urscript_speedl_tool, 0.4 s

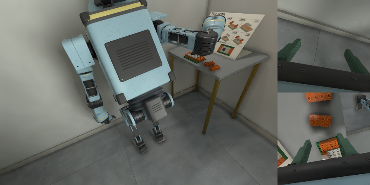R 435 447 893, -1 100 1, -95 -1 -31, 66. L -497 1015 840, -1 84 54, 91 -22 35, 110. Base. Camera 1251, -11 63 77, 98 18 0

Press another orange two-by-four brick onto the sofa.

speedl(in_tool([0.207, 0.023, 0.055, -0.01, 0.01, 0.23]), a=5) # right
rq_move(73) # right
speedl(in_tool([0.000, 0.000, 0.000, 0.00, 0.00, 0.00]), a=5) # left
rq_move(0) # left
set_base([0.000, 0.000, 0.000])
